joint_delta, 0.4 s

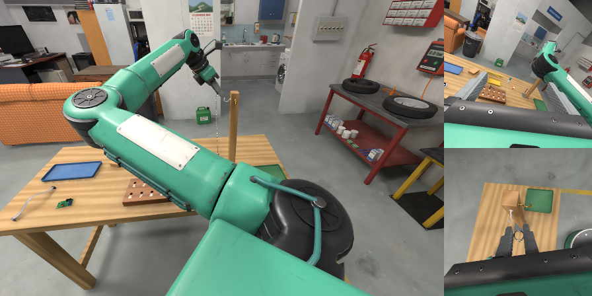R joints 101 -3 78 85 58 77 42, 456 -702 474, -33 -47 -82, -81 59 -1, 19. L joints 52 31 -22 134 -108 60 31, 487 43 562, 41 -91 -7, -85 -41 32, 110. Torso joints 770. Camera 99 -76 726, 39 -70 -59, -87 -48 0

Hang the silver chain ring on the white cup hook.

R500530502446503508519497 L499501501500501499499500
